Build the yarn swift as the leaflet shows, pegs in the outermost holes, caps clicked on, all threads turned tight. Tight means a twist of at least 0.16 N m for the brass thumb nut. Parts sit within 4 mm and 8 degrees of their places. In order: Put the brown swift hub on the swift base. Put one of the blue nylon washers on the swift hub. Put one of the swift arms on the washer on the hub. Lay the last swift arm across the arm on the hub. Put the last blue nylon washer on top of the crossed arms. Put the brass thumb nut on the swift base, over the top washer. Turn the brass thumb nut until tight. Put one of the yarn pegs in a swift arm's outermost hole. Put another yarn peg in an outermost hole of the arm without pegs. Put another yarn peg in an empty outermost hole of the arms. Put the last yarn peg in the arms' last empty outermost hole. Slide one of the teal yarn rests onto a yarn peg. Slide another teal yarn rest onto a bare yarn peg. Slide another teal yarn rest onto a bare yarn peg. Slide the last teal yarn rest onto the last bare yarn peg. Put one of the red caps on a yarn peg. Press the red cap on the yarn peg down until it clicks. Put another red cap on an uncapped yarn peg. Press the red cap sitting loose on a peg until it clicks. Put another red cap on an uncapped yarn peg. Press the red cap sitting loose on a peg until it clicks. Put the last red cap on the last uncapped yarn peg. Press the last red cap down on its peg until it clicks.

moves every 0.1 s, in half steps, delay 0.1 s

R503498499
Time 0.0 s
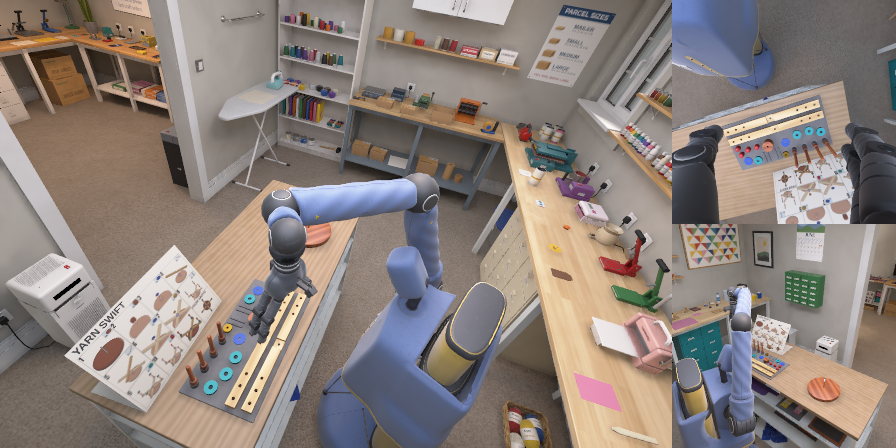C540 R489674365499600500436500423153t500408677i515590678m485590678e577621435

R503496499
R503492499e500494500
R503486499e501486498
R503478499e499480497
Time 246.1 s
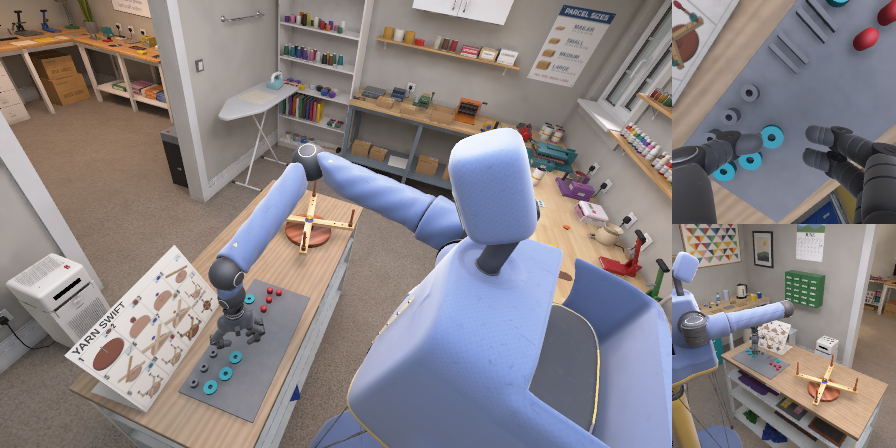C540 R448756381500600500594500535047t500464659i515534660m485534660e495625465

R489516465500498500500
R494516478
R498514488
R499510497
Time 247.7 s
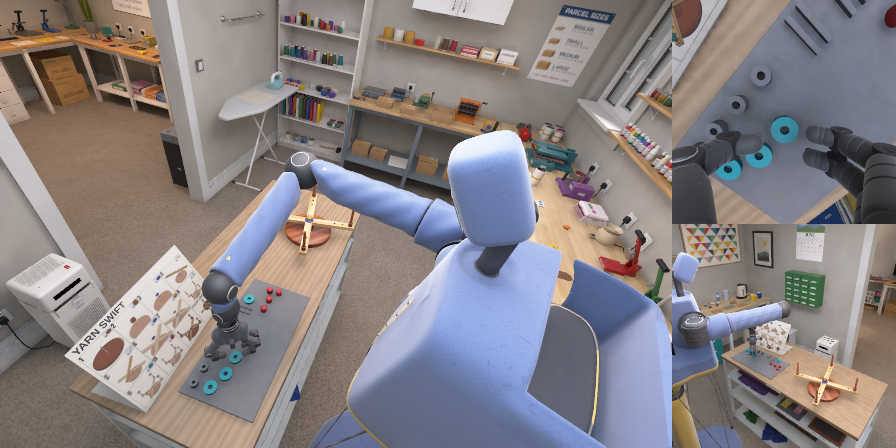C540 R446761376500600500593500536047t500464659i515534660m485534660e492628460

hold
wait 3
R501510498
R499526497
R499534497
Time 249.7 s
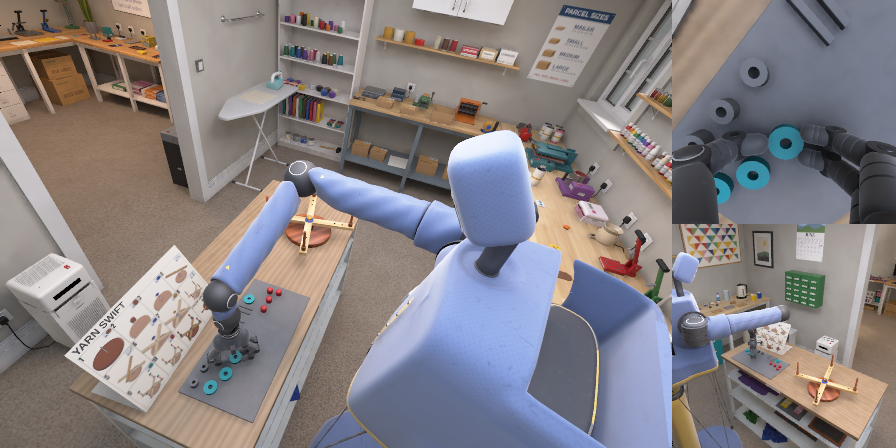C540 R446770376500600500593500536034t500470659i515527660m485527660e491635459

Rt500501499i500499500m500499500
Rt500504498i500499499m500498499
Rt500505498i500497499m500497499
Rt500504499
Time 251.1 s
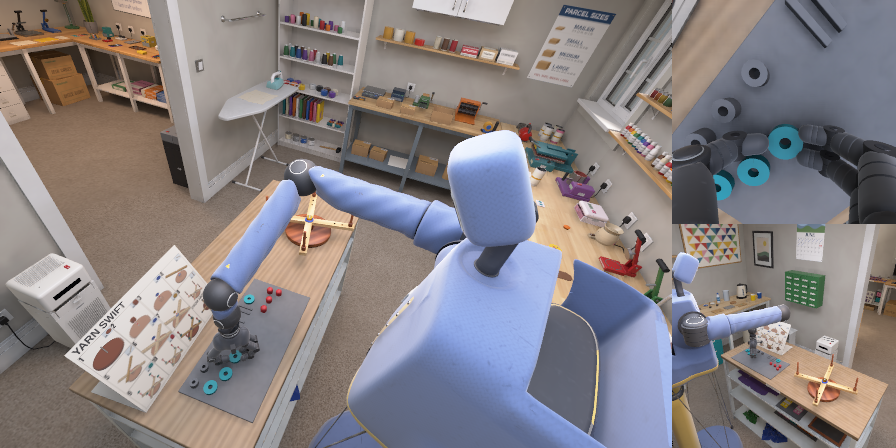C540 R446769376500600500593500536033t500471659i515526660m485526660e491634459

R501472507
R503462519
R508454544
R511450567
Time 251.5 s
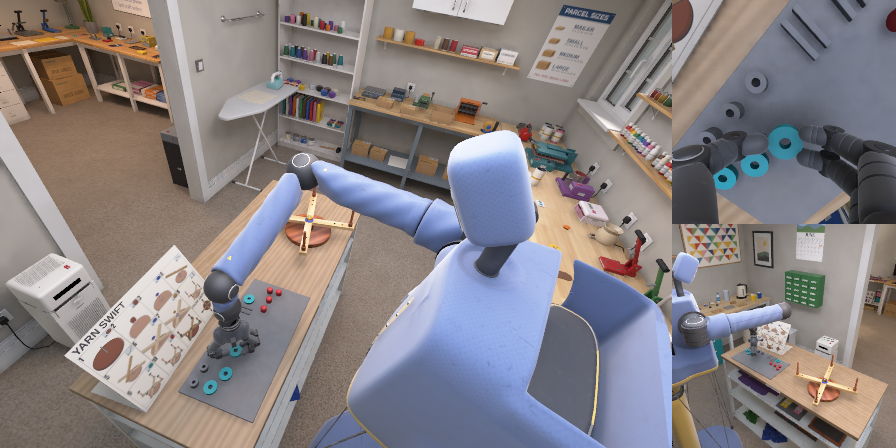C540 R446762379500600500593500536033t500471659i515526660m485526660e493630462

R514452586e550454566
R517458594e555456566
R516464598
R515468599
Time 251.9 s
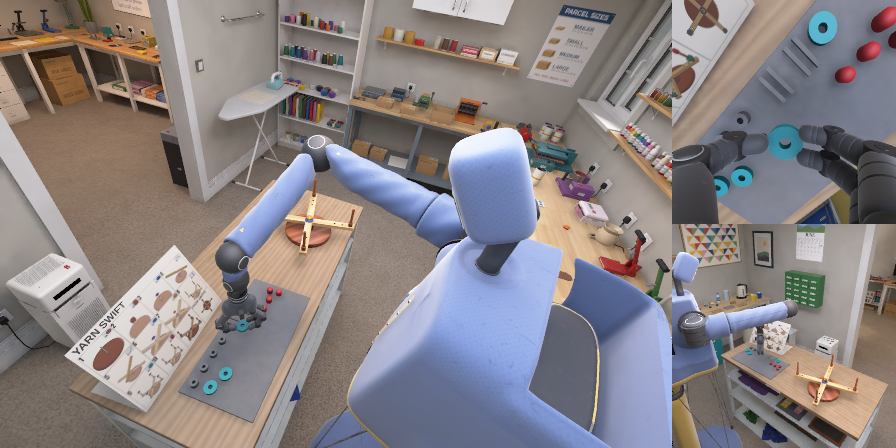C540 R449751402500600500593500536033t500471659i515526660m485526660e506618480

R515472599
R517472600
R518474596
R518472596e564472548
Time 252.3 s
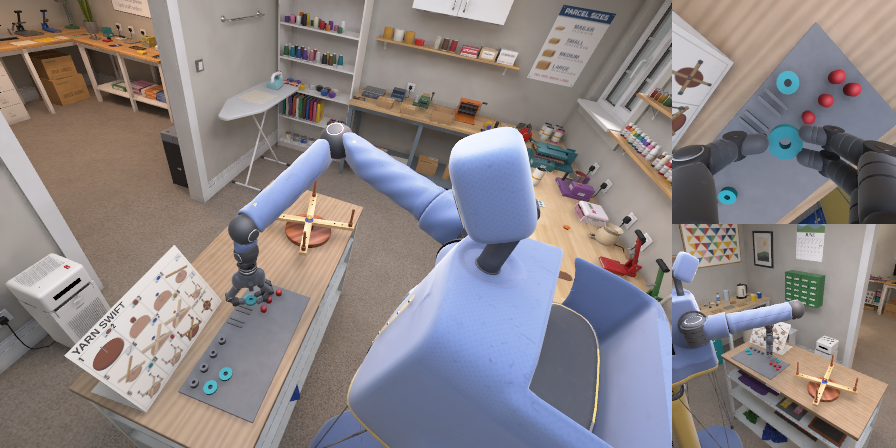C540 R452746422500600500593500536033t500471659i515526660m485526660e517614490

R519472599e564474544
R519474599e565478542
R522476598e566480540
R522476598
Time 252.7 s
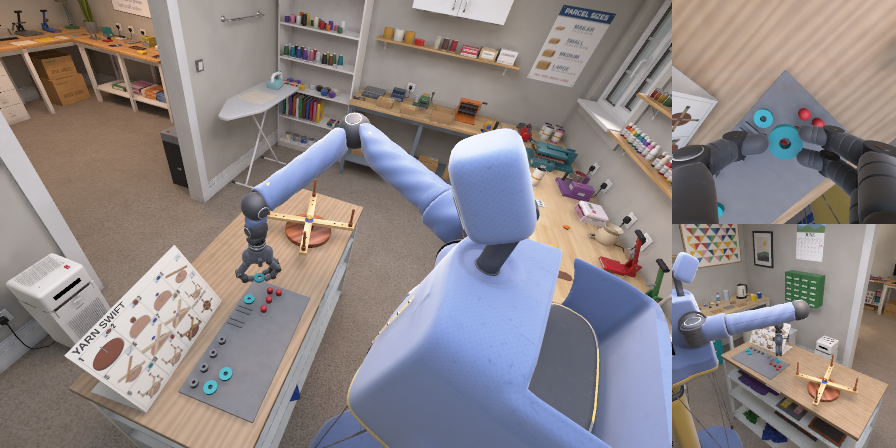C540 R456741444500600499593500536033t500471659i515526660m485526660e532608501

R523476596
R526476600t500504498
R527476598
R527476598e559484525
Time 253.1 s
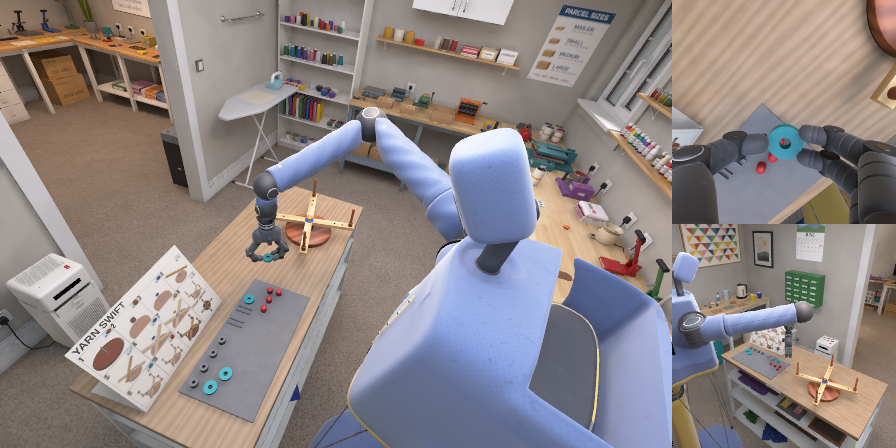C540 R462736470500600499593500536032t500471658i515526660m485526660e550604511

R527478598t500503499e556484521
R529478597e556490521
R530478595e553490518
R531478597
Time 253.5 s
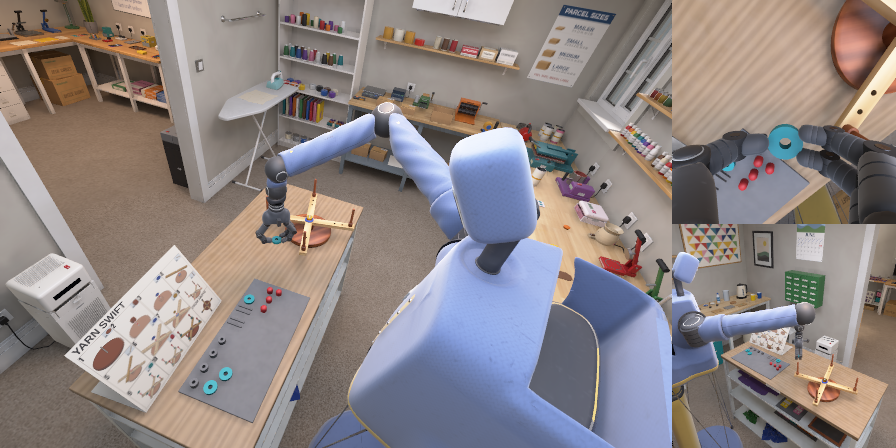C540 R467732489500600499593500536033t500471659i515526660m485526660e560601515

R533480598
R532478596
R534480596
R534482594e536494508
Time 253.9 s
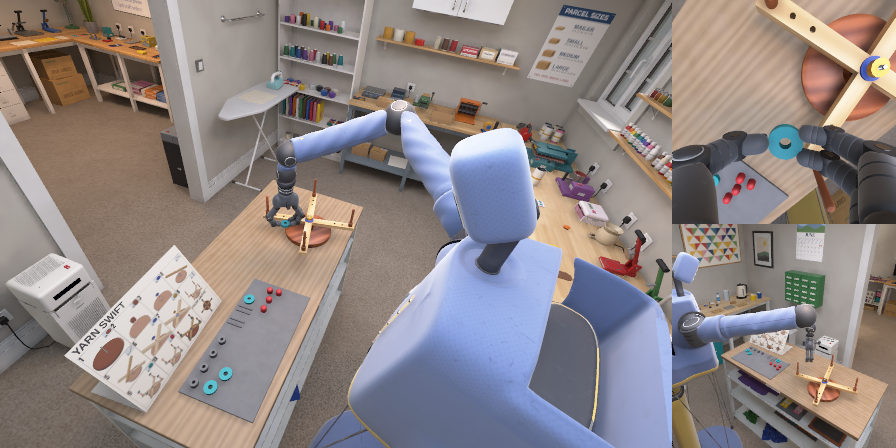C540 R474727514500600499593500536033t500471659i515526660m485526660e574598519

R536482595e532494507
R537480593503500499500e530496506
R541482595t500504498e528500505
R539482594e522502505
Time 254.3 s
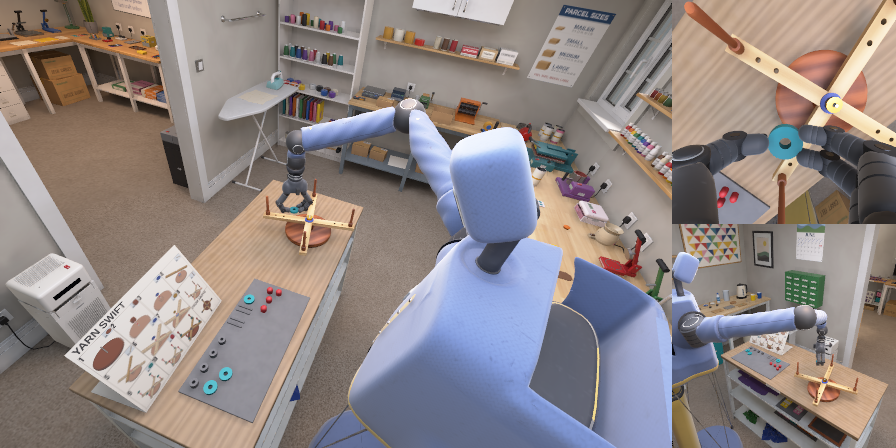C540 R482724536500600500593500536033t500471659i515526660m485526660e582596521

R540482592e520502504
R543482596t500503499m500497500e518502503
R543484594e512506503
R542484591e504506502
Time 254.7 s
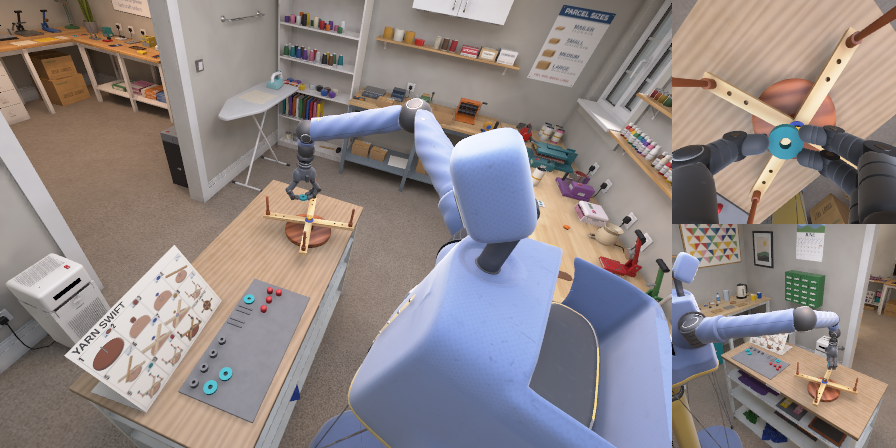C540 R491721558500600500593500536033t500471658i515526660m485526660e587596521

R542486591m500497499e501512503
R541486589e501532507
R539490579
R536492574t500504498m500496498
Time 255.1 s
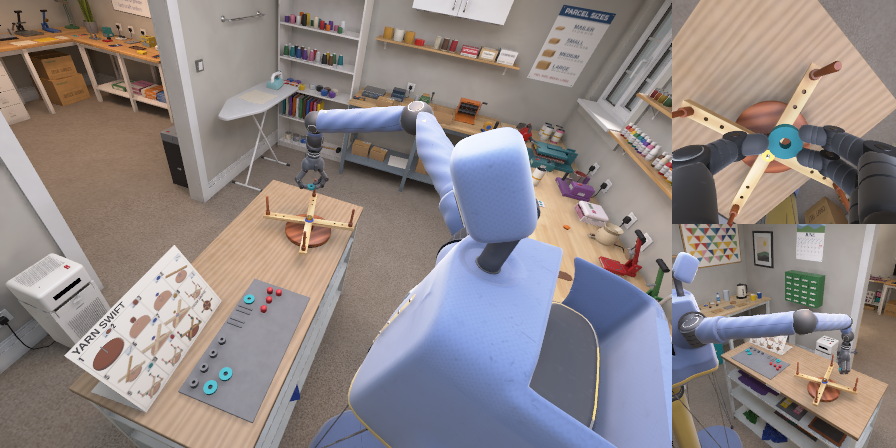C540 R500719578500600499593500536033t500471659i515526660m485526660e589600523

R528494562i500497499
R521494548
R517498533
R514502523
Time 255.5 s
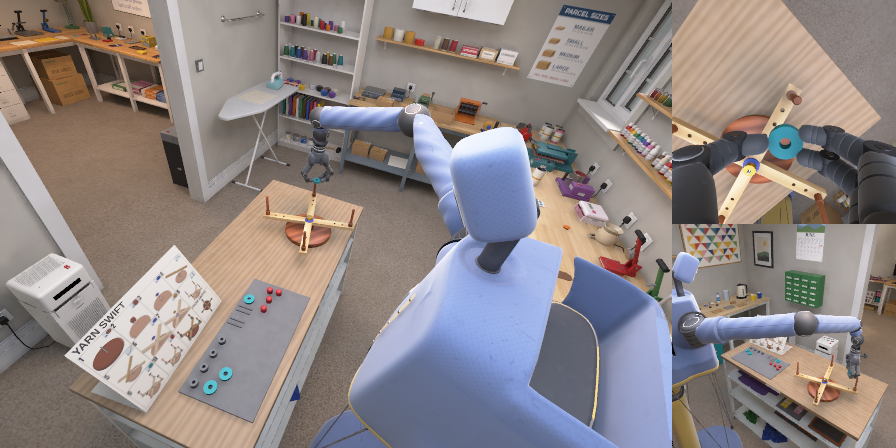C540 R505719590500600500593500536032t500471658i515526660m485526660e587601522

R509504510
R504504502
hold
R500498496
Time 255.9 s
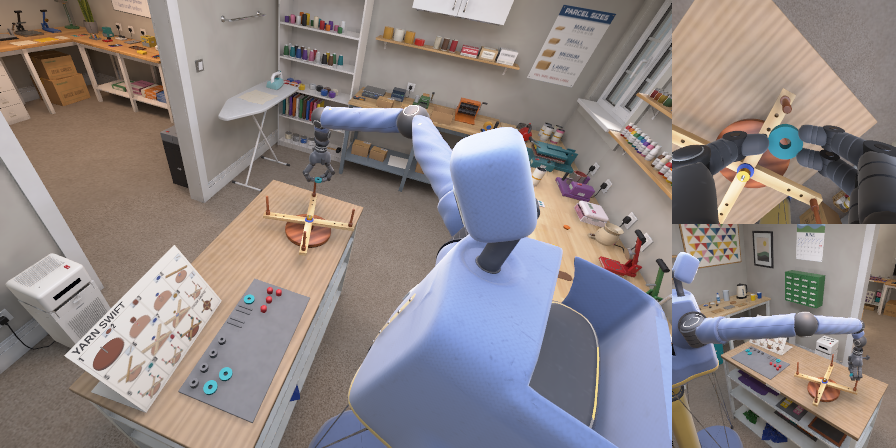C540 R506720592500600500593500536032t500471658i515526660m485526660e586602523

hold
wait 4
R500494494
hold
hold
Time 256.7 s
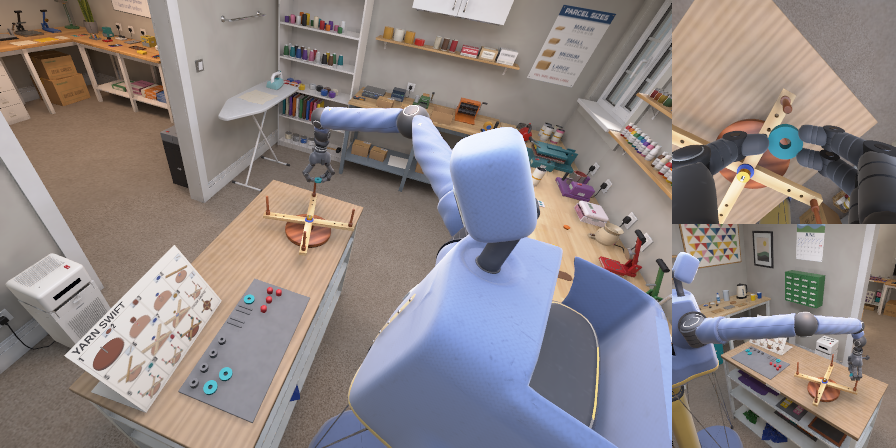C540 R506720592500600500593500536032t500471658i515526660m485526660e587602523

hold
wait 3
R500496500
R498498506497500501500
R494504515
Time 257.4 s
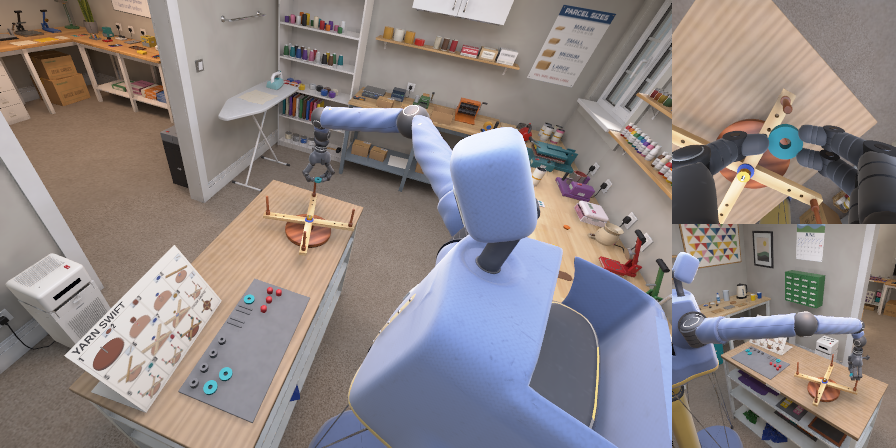C540 R505720593500600499593500536032t500471658i515526660m485526660e585603522

R493508523497500501500
R491506527
R491506527499502502500
R493504517499500502500
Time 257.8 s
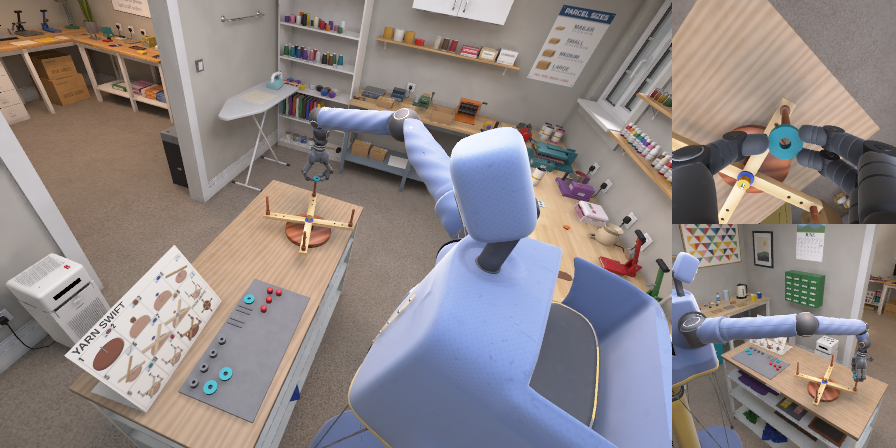C540 R504722598499600498593501536032t500471658i515526660m485526660e579606522

R500500506499500502500
R500500500
R502502496
R502506494
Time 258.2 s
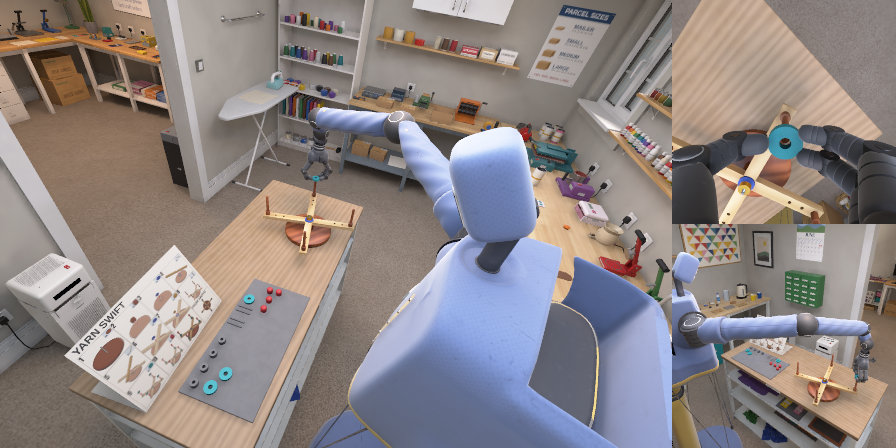C540 R503724601498600497593503536032t500471658i515526660m485526660e575609521

R502508496
R500508496
R500508496
R502508494
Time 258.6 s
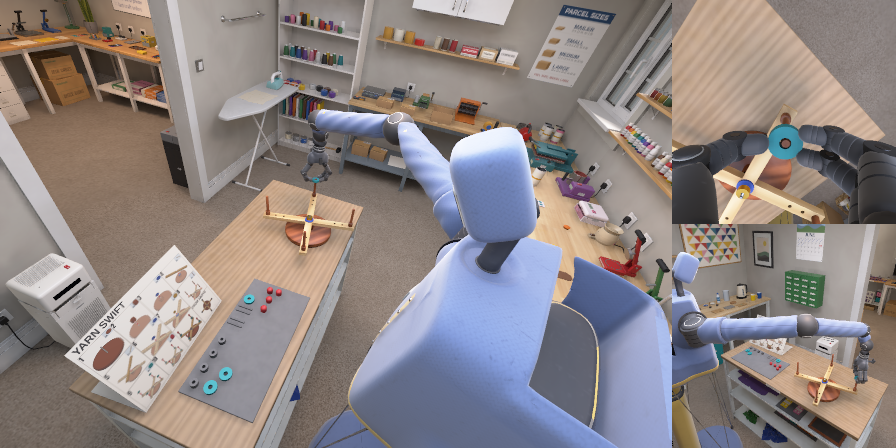C540 R503726601498600497593503536032t500471658i515526660m485526660e574610521

R502508494
hold
hold
hold
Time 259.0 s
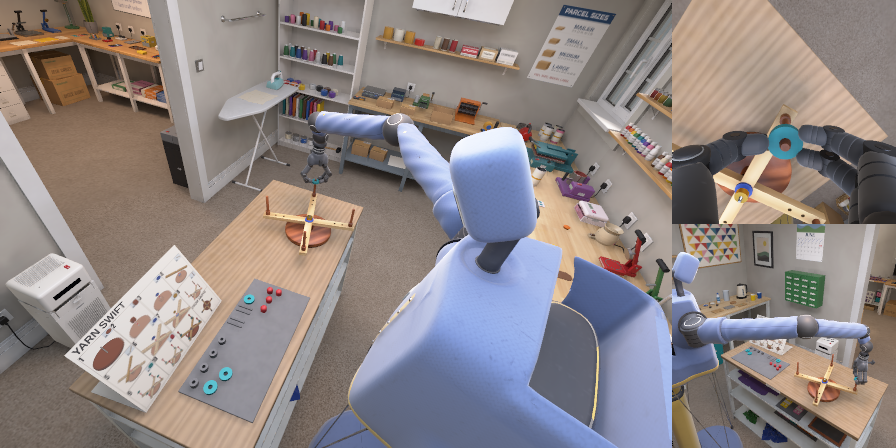C540 R503728601498600497593503536032t500471658i515526660m485526660e575611521

R502508494
R502520494
R500536496
R498544495
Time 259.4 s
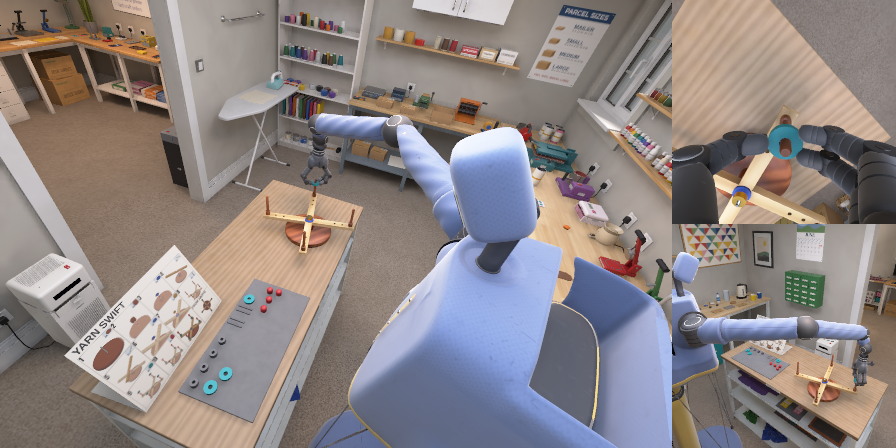C540 R503733600498600497593503536032t500471658i515526660m485526660e574614521

R500550494e477560497
R502546494
R504540495
R502526496
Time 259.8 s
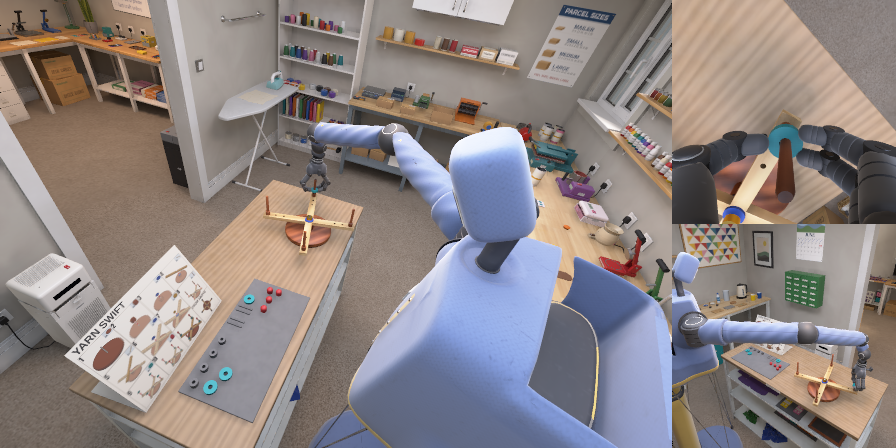C540 R503744600498600497593503536032t500471658i515526660m485526660e572622521

R500516494
R500508496
hold
R502500494
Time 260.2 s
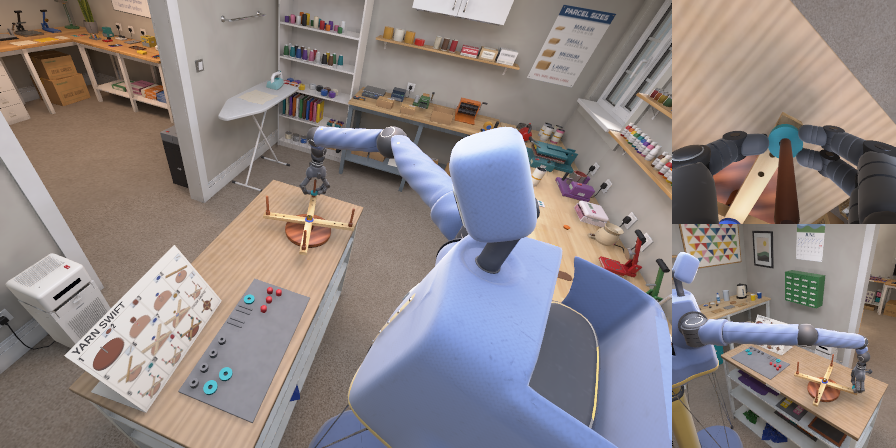C540 R502747600498600497593503536032t500471658i515526660m485526660e572624521

hold
hold
hold
R500494496t500503499m500497499
R500492496t500501500i500499500m500499500
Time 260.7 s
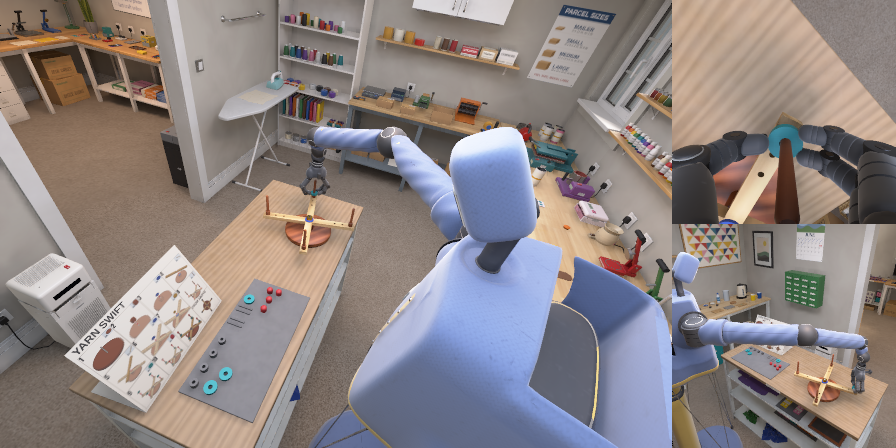C540 R502747600498600497593503536032t500471658i515526660m485526660e572624521

Rt500499500i500501500m500501500
Rt500498500i500502500m500502500
Rt500497500i500504500m500503500
R502494494t500500499i500500499m500500499
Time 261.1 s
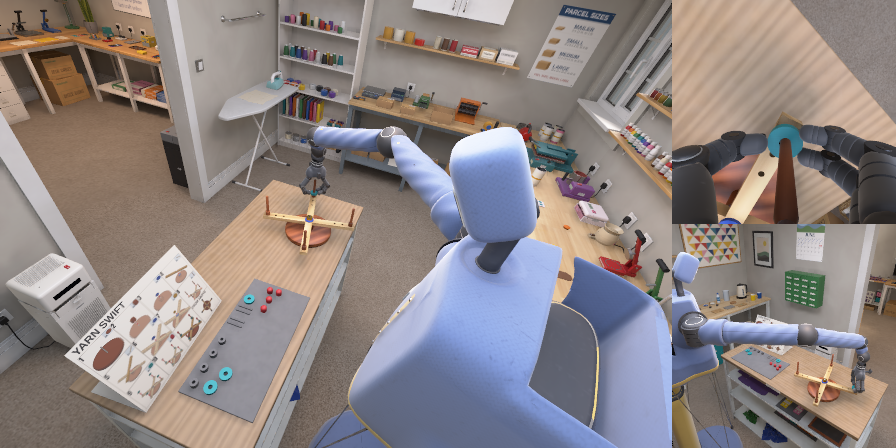C540 R502747600498600497593503536037t500469659i515528660m485528660e572624521

R502480494t500496500i500505500m500505500
R503462497t500496500i500506500m500506500
R503434497
R502412496
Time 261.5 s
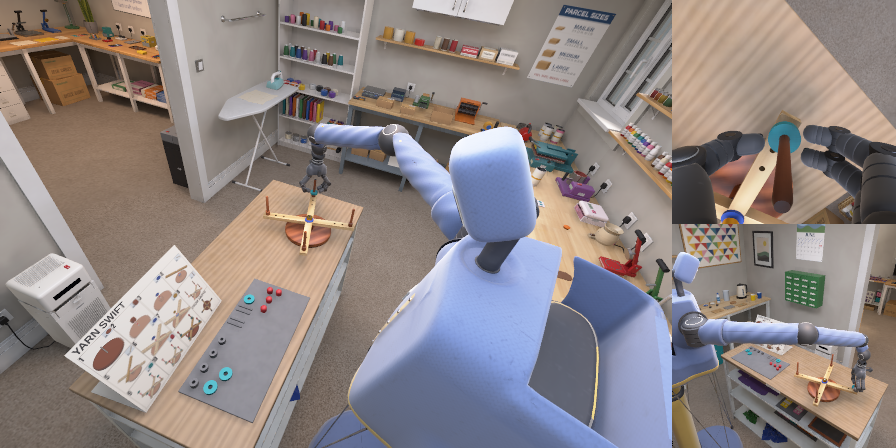C540 R503739600498600497593503536046t500465658i515533660m485533660e574619522

R502402494
R500406489
R491422470
R482446445499504497500
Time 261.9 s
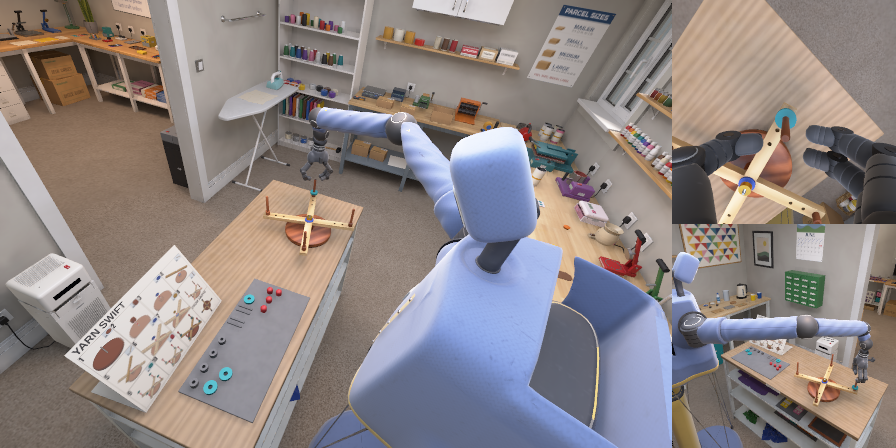C540 R502722599498600497593503536047t500464658i515534660m485534660e577610522

R470466420498508499500
R462484404498510499500
R461496397500510500500
R459502396500510500500
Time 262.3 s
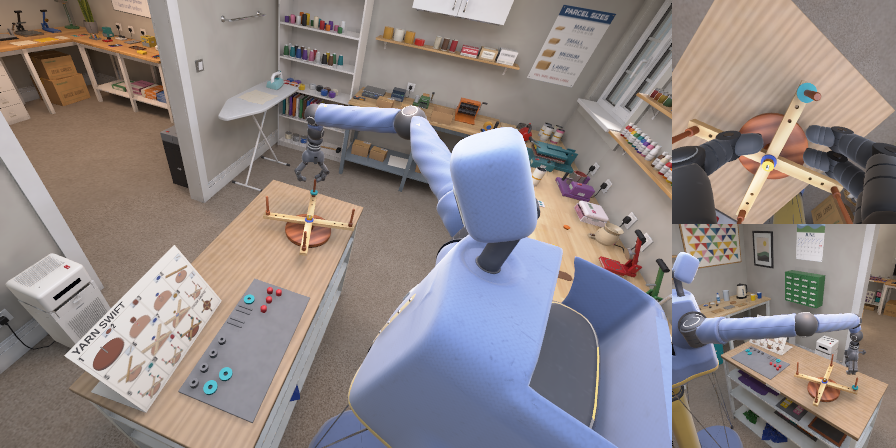C540 R496716582498600498595502530048t500464658i515534660m485534660e584603522

R459508396498512499500
R457512395498512499500
R461514397498512499500
R462514398498514499500e481512499
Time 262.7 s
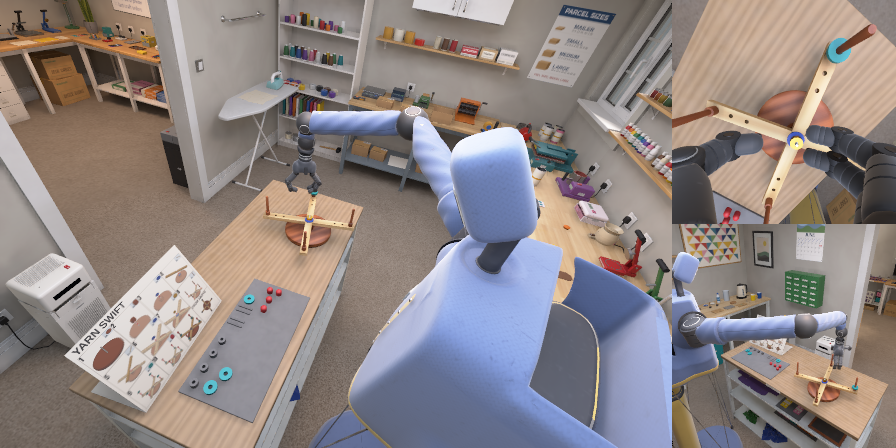C540 R486719556499600498598502520048t500464658i515534660m485534660e586605523

R461512397498514499500e477510497
R461512395500514500500e473514497
R463514396500514500500e473516497
R463514396497512501500e466498492
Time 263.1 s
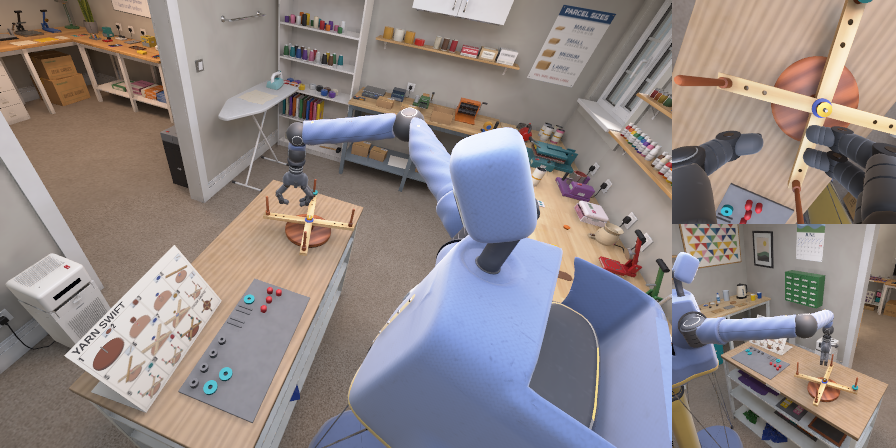C540 R478723534499600499600501509048t500464658i515534660m485534660e581606522

R465514397497514501500e459490489
R466512395500514500500e454500490
R466512395500514500500e456508490
R468514396500514500500
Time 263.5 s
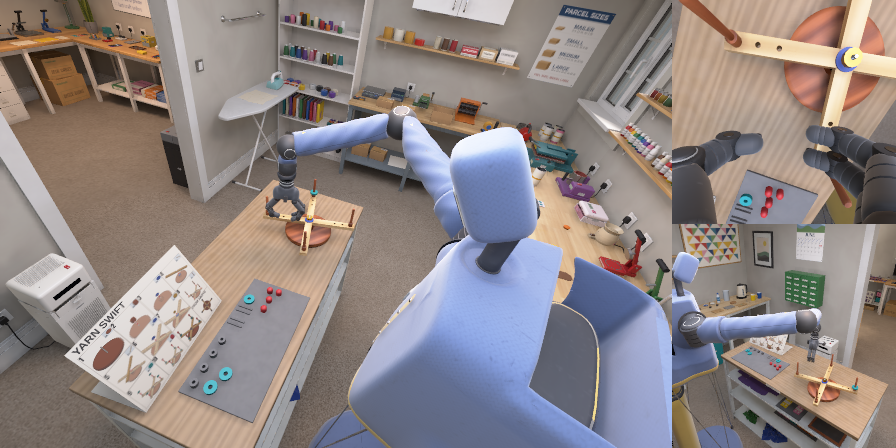C540 R471726514499600499600501500048t500464658i515534660m485534660e575604520

R468514396500516500500
R469514396498516499500
R472514395498514499500
R471514393500514500500e448520485
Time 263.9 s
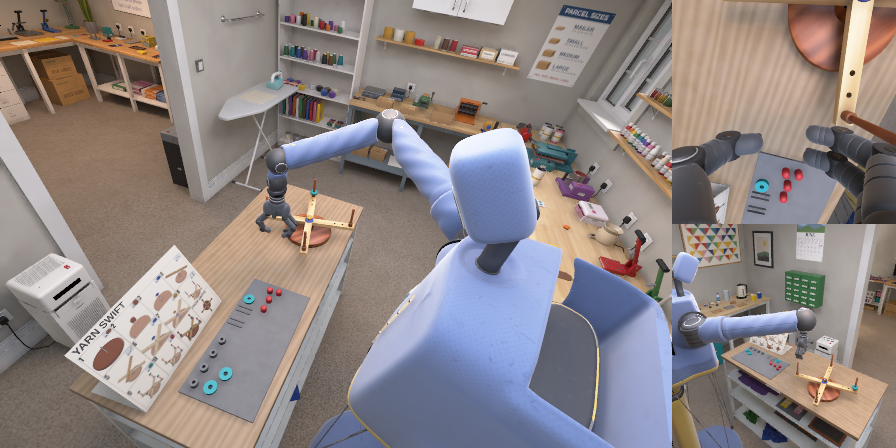C540 R464730489499600499599500487048t500464658i515534660m485534660e562608517

R471514393500514500500e443516481
R471512393500514500500e440518477
R475514394500514500500e439520475
R475516394500516500500e436516471
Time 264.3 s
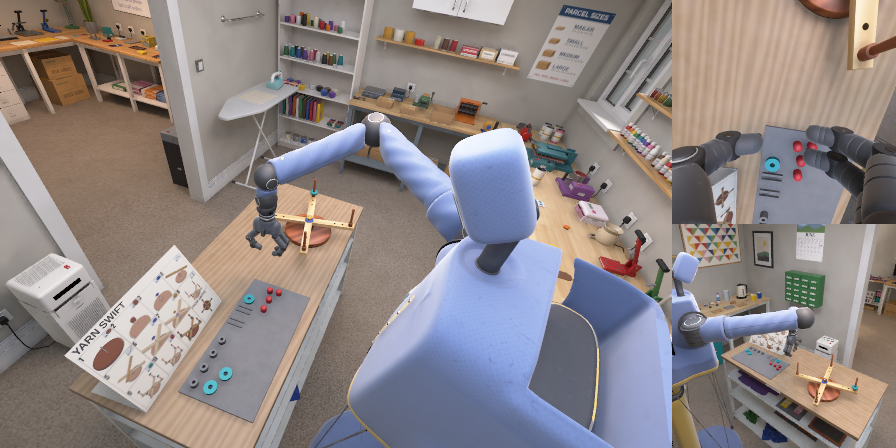C540 R458733468499600499597500477048t500464658i515534660m485534660e552610513

R475514392498516499500e429490462
R475514392500514500500e428492459
R477512393500514500500e434512462
R480514392500514500500e434522460
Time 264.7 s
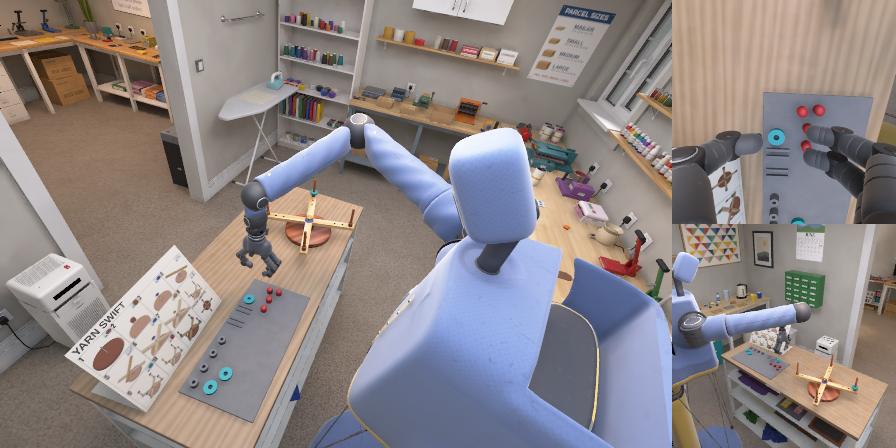C540 R453738442500600500593500464048t500464658i515534660m485534660e532611502

R479514394500514500500
R480514392500514500500
R481516390500514500500
R480514392499512502500
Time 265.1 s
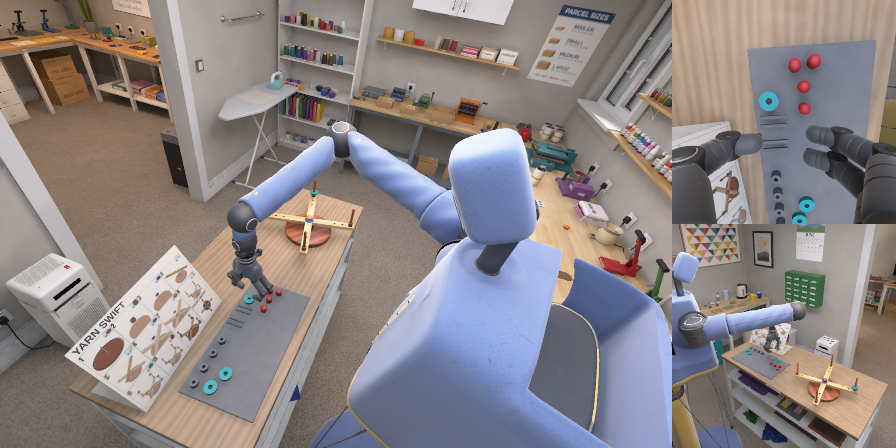C540 R449741419500600500589500454048t500464658i515534660m485534660e517616491

R483514391500512500500e438526446
R484514392500512500500e437520439
R483516389500512500500
R484518392500512500500
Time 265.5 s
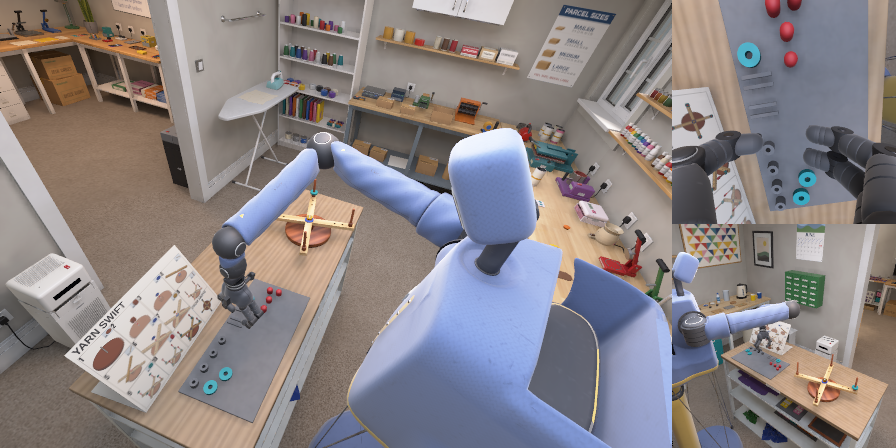C540 R446745399500600500585500447048t500464658i515534660m485534660e507619480

R486520392500512500500e440512425
R487520397500512500500e441492419
R487524406500510500500e449504429
R488526415499508502500e460524440
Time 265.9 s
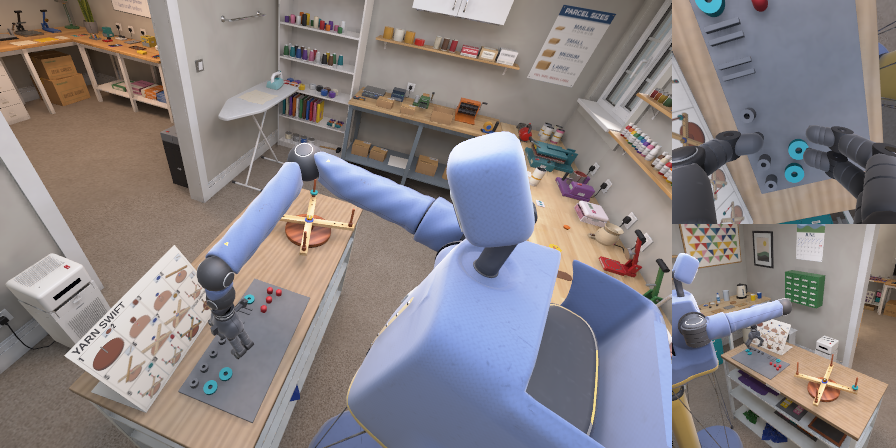C540 R442750374501600500579500439048t500464658i515534660m485534660e491622459

R492532432e469532450
R493532449500502500500e476536460
R495530470e488532476
R501526483e496522490
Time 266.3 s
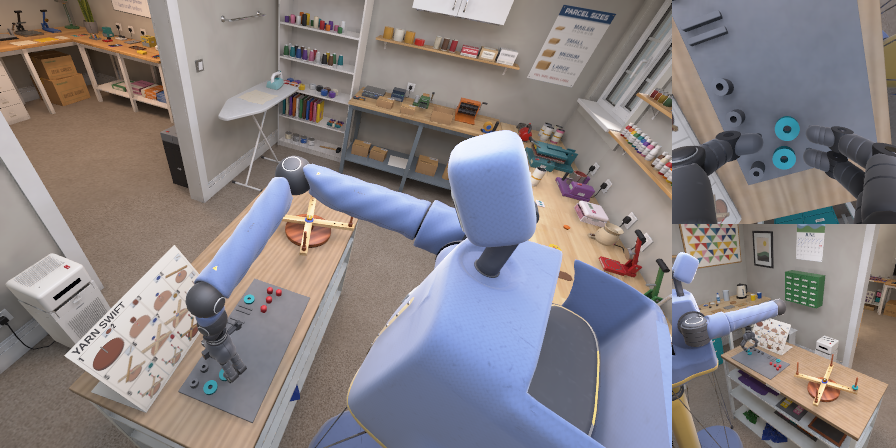C540 R441758362501600500578499437048t500464658i515534660m485534660e485629449

R500514496499500502500
R503512497
hold
hold
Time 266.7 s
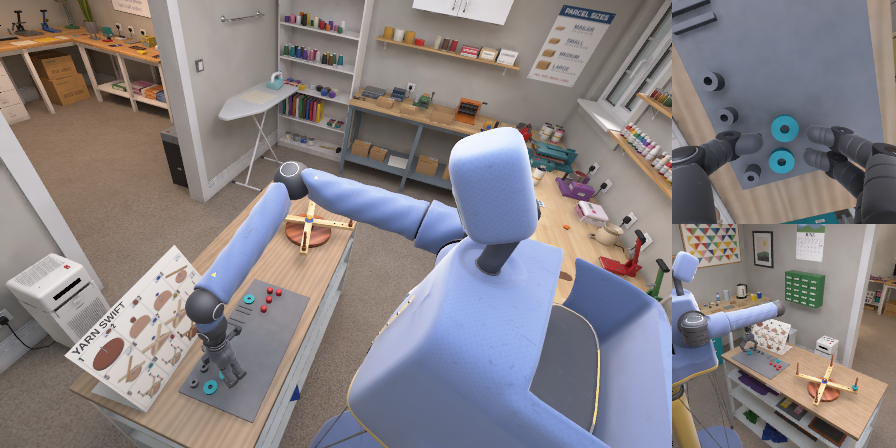C540 R441760362500600500578500437048t500464658i515534660m485534660e485631448

hold
hold
R503500499
R502500501
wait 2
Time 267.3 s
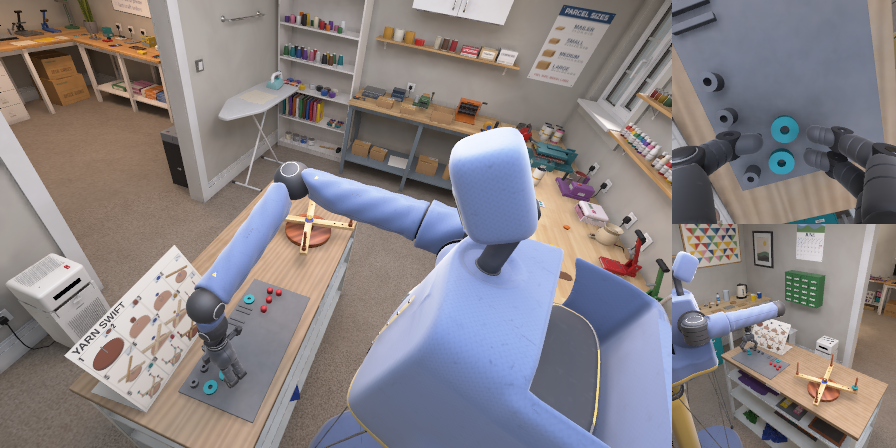C540 R441761362500600500578500437048t500464658i515534660m485534660e485631448

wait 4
R503512499
R503526499
R503534499
R501536498
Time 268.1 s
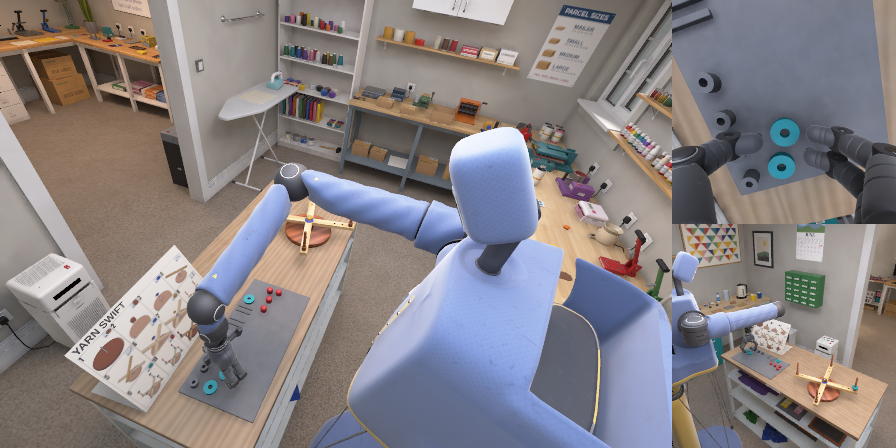C540 R441765362500600500578500437048t500464658i515534660m485534660e485634448

R501530498
R501518498
hold
hold
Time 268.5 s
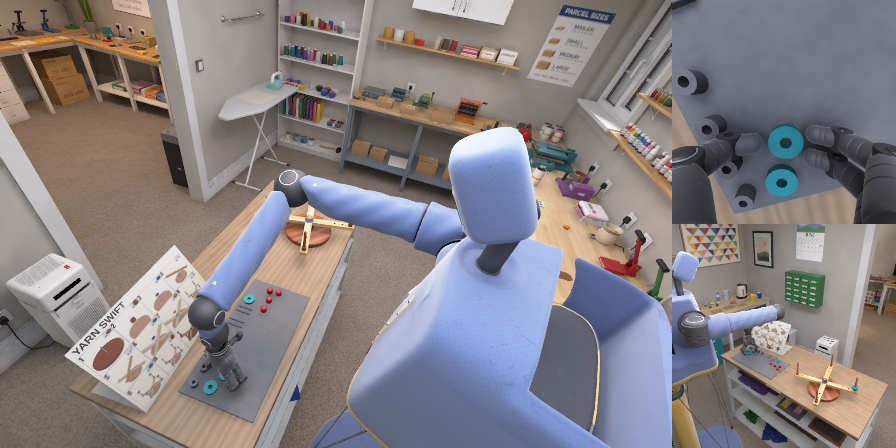C540 R441770362500600500578500437047t500464658i515534660m485534660e485637447

R501500498t500503500i500496500m500496500
Rt500504500
R501500498i500495500m500495500
Rt500506500i500496500m500496500
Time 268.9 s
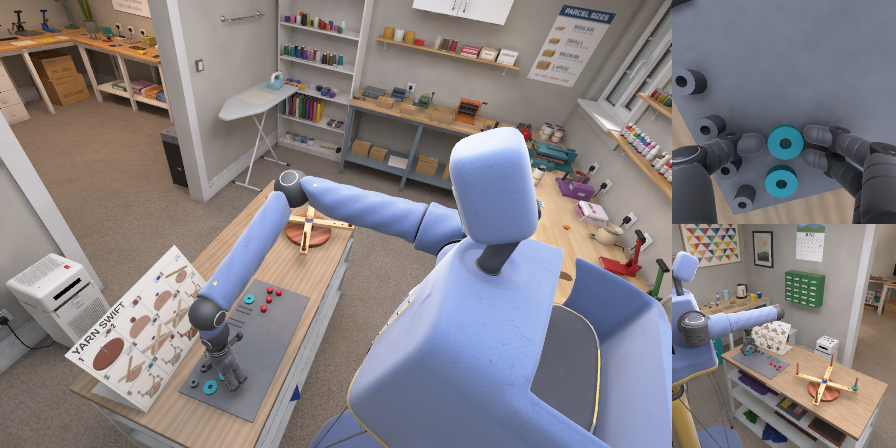C540 R441770362500600500578500437041t500467658i515530660m485531659e485638447

Ri500496500m500496500
Ri500496501m500496501
Rt500503501i500496501m500496501
Rt500498500i500500501m500499500
